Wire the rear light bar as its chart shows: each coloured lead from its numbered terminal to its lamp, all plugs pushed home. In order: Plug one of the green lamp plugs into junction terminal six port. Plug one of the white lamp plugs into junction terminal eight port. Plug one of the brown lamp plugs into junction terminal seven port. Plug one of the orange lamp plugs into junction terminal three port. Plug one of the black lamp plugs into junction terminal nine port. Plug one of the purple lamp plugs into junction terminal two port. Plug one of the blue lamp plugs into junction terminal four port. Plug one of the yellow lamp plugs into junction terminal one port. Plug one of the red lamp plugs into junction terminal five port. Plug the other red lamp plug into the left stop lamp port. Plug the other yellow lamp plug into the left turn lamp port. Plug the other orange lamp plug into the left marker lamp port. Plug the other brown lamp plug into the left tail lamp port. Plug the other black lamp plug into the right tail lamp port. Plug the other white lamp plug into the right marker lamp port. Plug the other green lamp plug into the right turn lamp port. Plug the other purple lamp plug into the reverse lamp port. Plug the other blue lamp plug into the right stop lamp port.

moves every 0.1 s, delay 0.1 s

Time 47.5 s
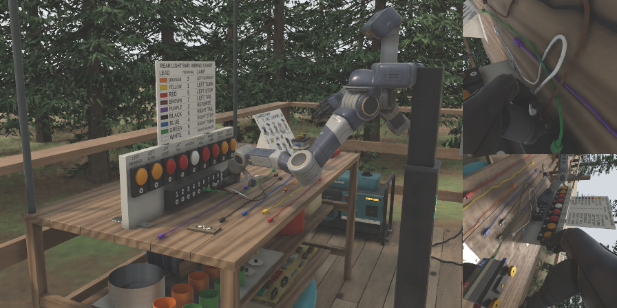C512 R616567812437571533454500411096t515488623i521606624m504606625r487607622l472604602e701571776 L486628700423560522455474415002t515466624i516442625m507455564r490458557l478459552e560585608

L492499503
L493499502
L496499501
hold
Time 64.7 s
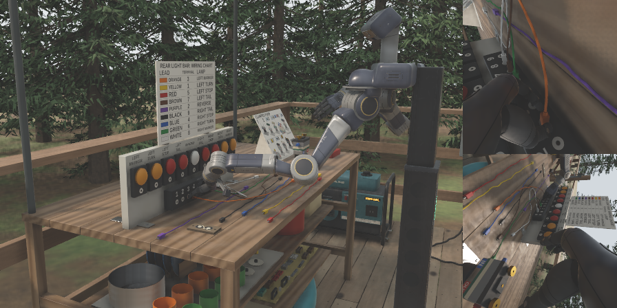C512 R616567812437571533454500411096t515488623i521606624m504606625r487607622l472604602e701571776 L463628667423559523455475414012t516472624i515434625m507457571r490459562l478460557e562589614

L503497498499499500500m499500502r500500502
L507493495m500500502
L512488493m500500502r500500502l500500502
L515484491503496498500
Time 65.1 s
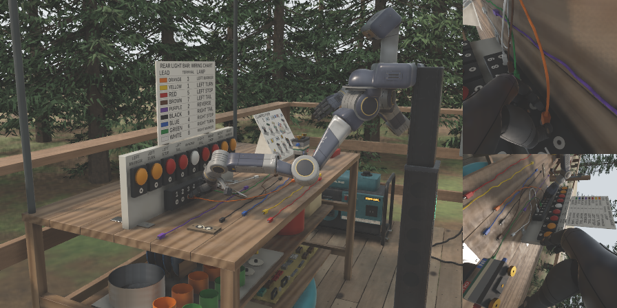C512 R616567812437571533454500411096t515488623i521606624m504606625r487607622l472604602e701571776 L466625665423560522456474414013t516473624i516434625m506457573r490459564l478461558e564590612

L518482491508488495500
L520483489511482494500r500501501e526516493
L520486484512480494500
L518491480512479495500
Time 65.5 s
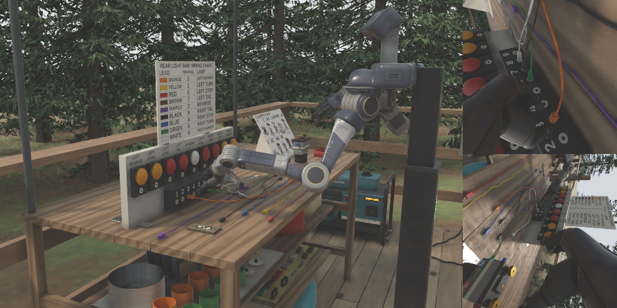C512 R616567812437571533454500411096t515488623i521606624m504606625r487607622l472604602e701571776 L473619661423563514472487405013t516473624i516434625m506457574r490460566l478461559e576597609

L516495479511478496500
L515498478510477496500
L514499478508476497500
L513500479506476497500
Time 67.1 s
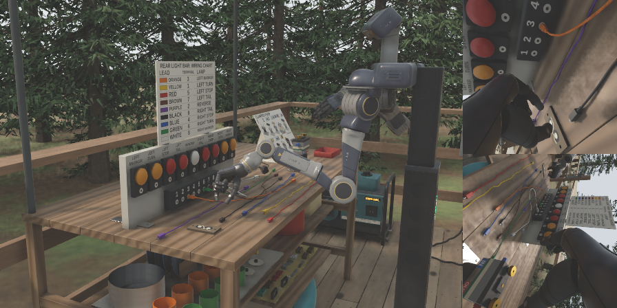C512 R616567812437571533454500411096t515488623i521606624m504606625r487607622l472604602e701571776 L492619627474581447590501456013t516473624i516434625m506457574r490460566l478461560e596608623

hold
hold
L501511500494500503500
L502521501488500506500
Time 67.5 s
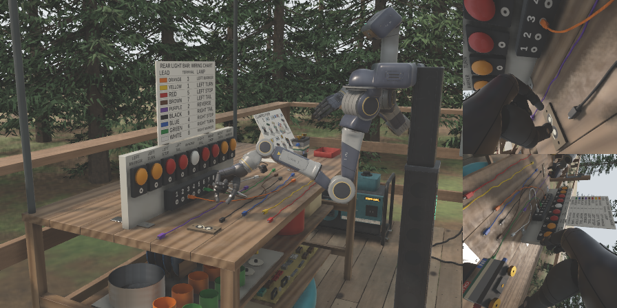C512 R616567812437571533454500411096t515488623i521606624m504606625r487607622l472604602e701571776 L492621627473578444590500457013t515473624i516434625m506457574r490460566l478461560e597608623

L503524503486501507500
L502523503486501507500
L502523502490501505500
L502522501494501503500t500497500i500502500
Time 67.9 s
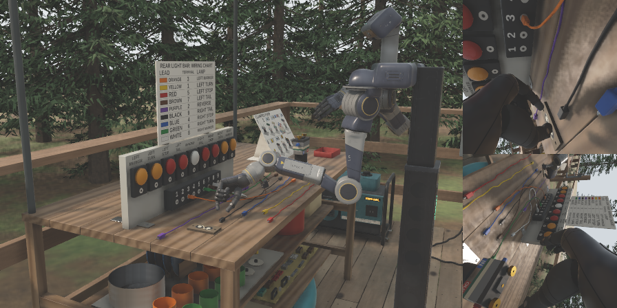C512 R616567812437571533454500411096t515488623i521606624m504606625r487607622l472604602e701571776 L493629627467565431590500456013t515473624i516434625m506457574r490460566l478461560e605610626

L501518500i500503500
L501513499
L501507498t500497500
Lt500493498i500506498m500500498r500500498l501500498
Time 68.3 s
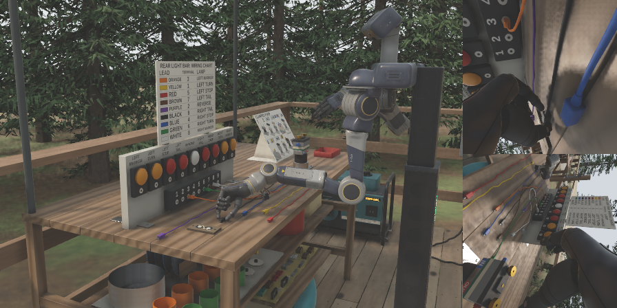C512 R616567812437571533454500411096t515488623i521606624m504606625r487607622l472604602e701571776 L493636628465561429590500456008t515470624i516436625m506457574r490460566l478461560e607610627

Lt500499500i499500500m500500501r499500500l501500500
Lt500496499i500504499m500500499r500500499l501500499
L500500499m500500497r500500497l500500497
Lt501496499i501505499r500500497l500500497
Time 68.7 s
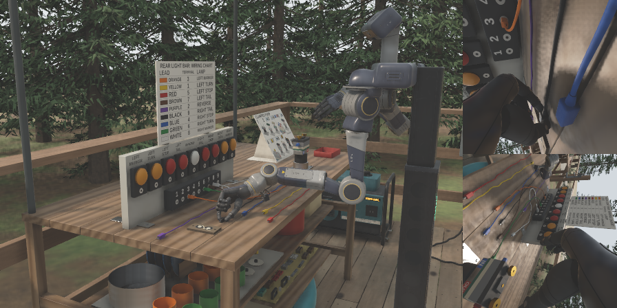C512 R616567812437571533454500411096t515488623i521606624m504606625r487607622l472604602e701571776 L493636627465561429590500456004t515466623i516439624m506457573r490460565l479461559e607610627

Lt501497499m500500497r500500497
Lm500500497r500500497l500499498
Lm500500497l500499498
Lm500500497r500499497l500499498
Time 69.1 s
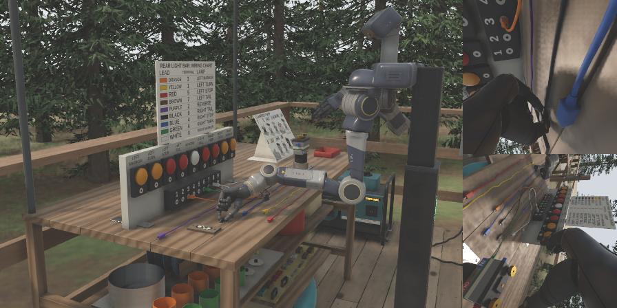C512 R616567812437571533454500411096t515488623i521606624m504606625r487607622l472604602e701571776 L493636627465561429590500456002t515465623i516440624m506456568r490460561l478460555e607610627

L501498499t500495499i500505499m500500497l500499498
L501490499t501493498i501507498m500500497r500499498l500499498
L500478500500501499500t500494499i500505499m500500497r500499498l500499498
L501465506497506497500t500493498i501506498m500499498
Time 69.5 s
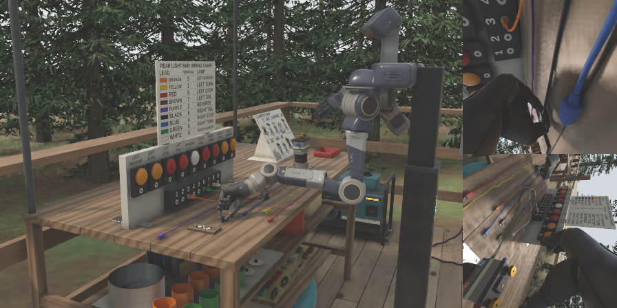C512 R616567812437571533454500411096t515488623i521606624m504606625r487607622l472604602e701571776 L493632628465562429589499455001t515465623i516441624m507456565r490459558l478458552e606610626

L503459516494513495500m500499498r500499498l500500499
L506470534492518494500i501507498
L508486551491520494500r499499499e488499495
L509495559491522496500r499499499e487499496
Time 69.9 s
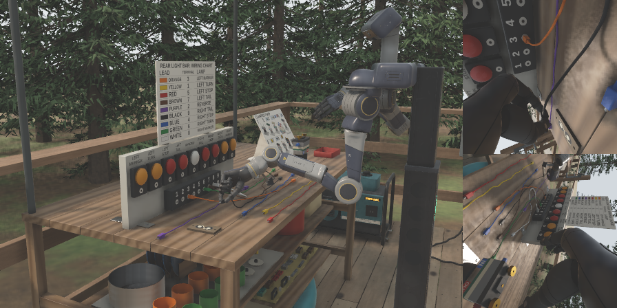C512 R616567812437571533454500411096t515488623i521606624m504606625r487607622l472604602e701571776 L495619642453557433575487436002t515464623i516441625m507455563r490458556l478458551e602609625

L509499559492523497500t501492498i501508498
L509500557494524497500t501494498i501507498
L509501554495525498500t501491498i501509497
L509500550496525498500t502489497i502511496r500499500
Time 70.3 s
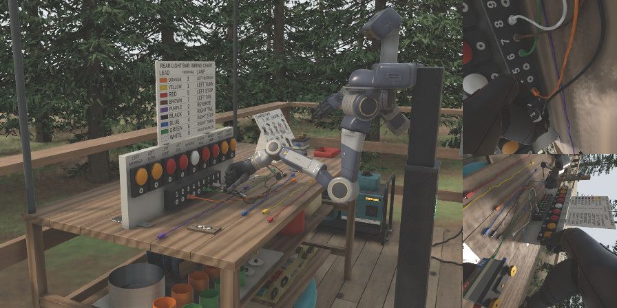C512 R616567812437571533454500411096t515488623i521606624m504606625r487607622l472604602e701571776 L498619665436553445551477417002t515464623i516441625m507455563r490458556l478458551e597609625

L508500547497525498500t502487496i502513495
L507500545499526499500t502485494i502515494
L507500543500526498500t503483493i503516493
L506501540500526498500t503482493i503517493
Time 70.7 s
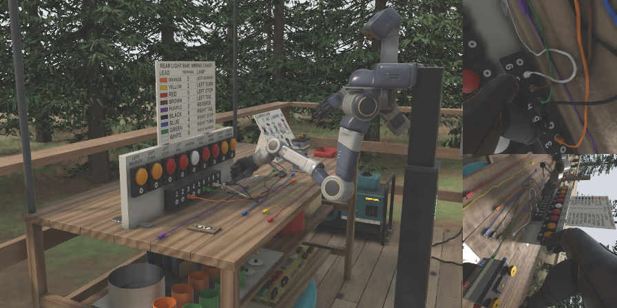C512 R616567812437571533454500411096t515488623i521606624m504606625r487607622l472604602e701571776 L501619690419553475511472405000t515464623i516441624m507455563r490457556l478458551e591607624

L504502539500526497500e473489494
L501506537501526496500e467486493
L498510534501525496500
L494515528501523496500
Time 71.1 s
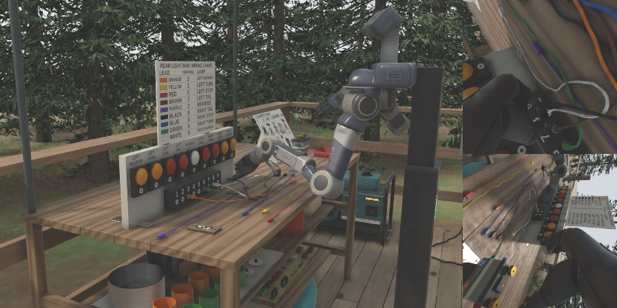C512 R616567812437571533454500411096t515488623i521606624m504606625r487607622l472604602e701571776 L502621707417556503477471407000t515464623i516442624m507455563r490457556l478458551e578602622

L490517521502520496500
L487513514502512498500
L487506508
L493502503t502485495i502514495
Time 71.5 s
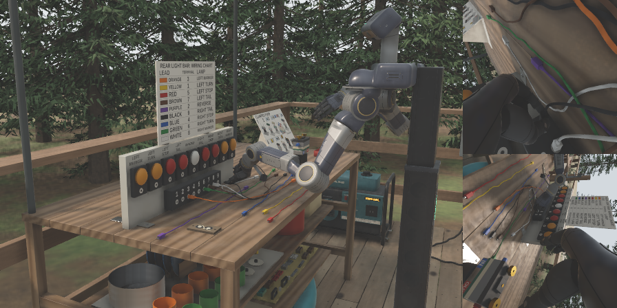C512 R616567812437571533454500411096t515488623i521606624m504606625r487607622l472604602e701571776 L497628717423559523455474415000t515464623i516442624m507455563r490457556l478458551e569596624

Lt501492498i501508498r500500499l500500499
Lt502494498i501506498
hold
hold
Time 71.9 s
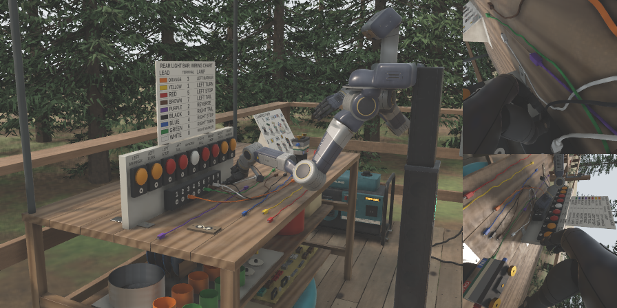C512 R616567812437571533454500411096t515488623i521606624m504606625r487607622l472604602e701571776 L496628717423559523455474414002t515465624i516441625m507455563r490457555l478458551e568596624

Lt501493498
hold
hold
hold
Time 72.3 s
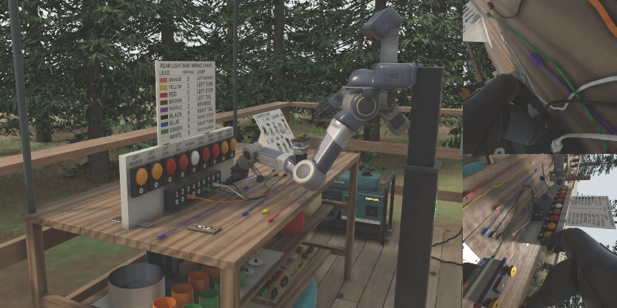C512 R616567812437571533454500411096t515488623i521606624m504606625r487607622l472604602e701571776 L496628717423559523455474414002t515465624i516441624m507455563r490457555l478458550e568596624

L496499500
L493499502500499499500
L492499503
L493499503500500500500
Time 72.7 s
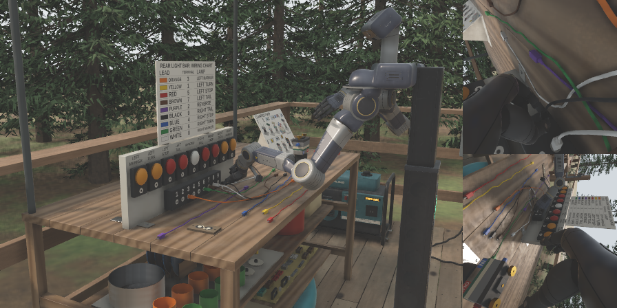C512 R616567812437571533454500411096t515488623i521606624m504606625r487607622l472604602e701571776 L494628718423560522456474414002t515465624i516441624m507455563r490457555l478458550e566595625

L496499501
hold
hold
L499499499t500489497i501510497
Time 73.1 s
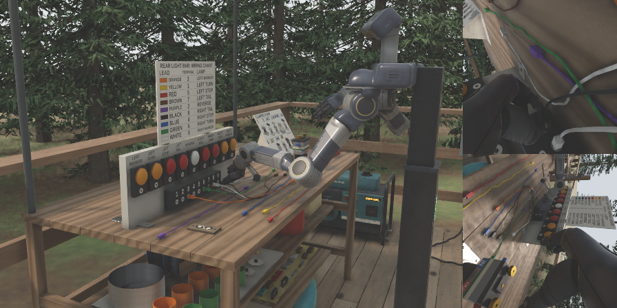C512 R616567812437571533454500411096t515488623i521606624m504606625r487607622l472604602e701571776 L493628719423560522456474414002t516465624i516441624m507455563r490457555l478458550e565594626

Lt501488496
L498499499i502511496
L496499499t501486495i503514495
L495499500t501483494i503517493
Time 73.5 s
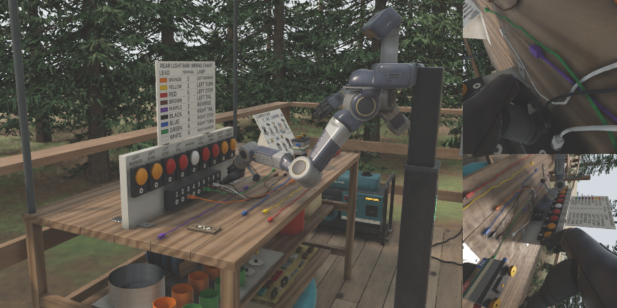C512 R616567812437571533454500411096t515488623i521606624m504606625r487607622l472604602e701571776 L492628719423560522455474414001t516464623i517441625m507455563r490457555l478458550e564594626

L495499500t501480492i503520492
Lt501477491i503522490
L496499499t502474489i505525489
Lt502473488i505526488
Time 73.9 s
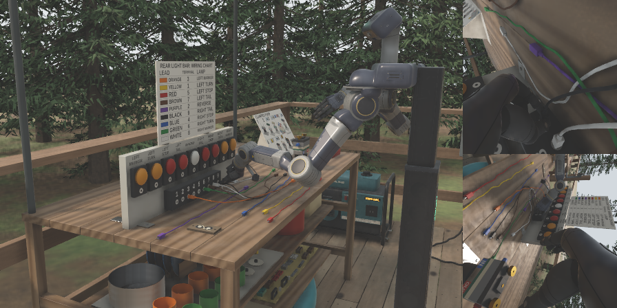C512 R616567812437571533454500411096t515488623i521606624m504606625r487607622l472604602e701571776 L492628719423560522455474414000t516463623i517442625m507455563r490457555l478458550e564593626

Li503526487
hold
L496499500
L496498500
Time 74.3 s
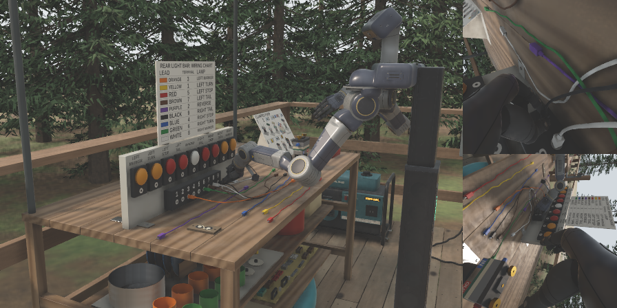C512 R616567812437571533454500411096t515488623i521606624m504606625r487607622l472604602e701571776 L491628719423560522455474414000t516463623i517442625m507455563r490457555l478458550e564593627

L495498500
L494498500
L493499500
L492499501
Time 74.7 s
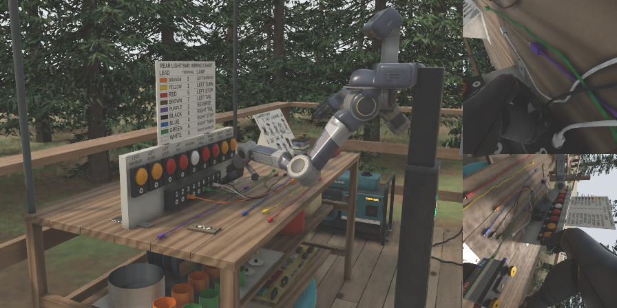C512 R616567812437571533454500411096t515488623i521606624m504606625r487607622l472604602e701571776 L491628719423560522455474414000t517463623i517442625m507455563r490457555l478458550e563593627

L491498501
L490498501
hold
hold
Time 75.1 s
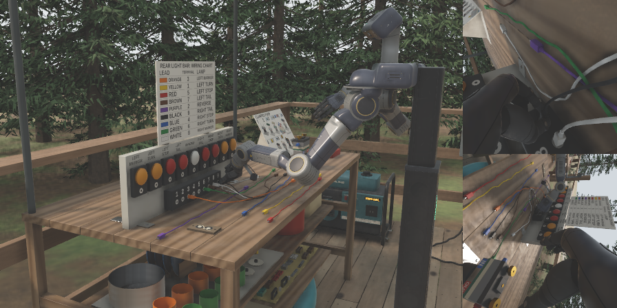C512 R616567812437571533454500411096t515488623i521606624m504606625r487607622l472604602e701571776 L490628720423560522455474414000t517463623i517442624m507455563r490457555l478458550e562592627

L493499499
hold
Lt501478490i503523489
L496499499t500490497i501510497
L500500498t500501500i500499500
L501500498t500502500i500498500
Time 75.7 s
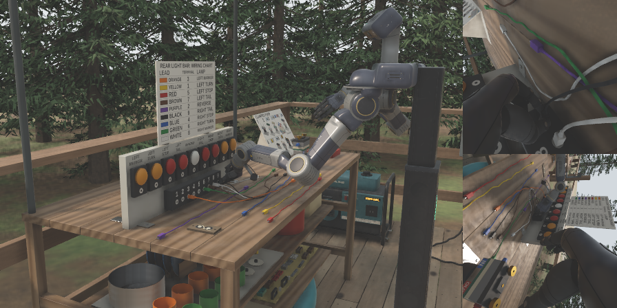C512 R616567812437571533454500411096t515488623i521606624m504606625r487607622l472604602e701571776 L490628719423560522455474414002t516464624i517440625m507455563r490457555l478458550e563592627

Lt500503500i500497500
Lt500504500i500497500
Li500497500
L502499498t500504500m500500502r500501502l500501501
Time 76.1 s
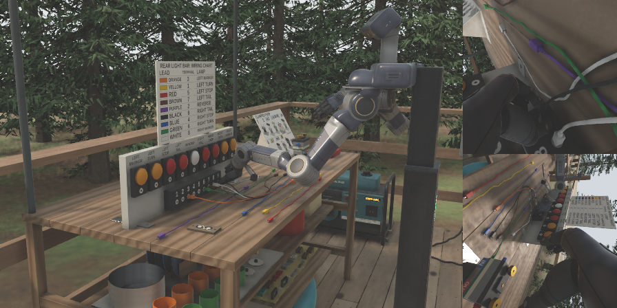C512 R616567812437571533454500411096t515488623i521606624m504606625r487607622l472604602e701571776 L490628719423560522456474414008t516468624i517436625m507455563r490457555l478458550e563593627

Lt499504500i499499500m500501506r500503503l501503503
Li498499501r500501505l501501504
L503498498t499502501i498498501m500500506r500501504l501501503
L506496497m500500505r500500507l501500506
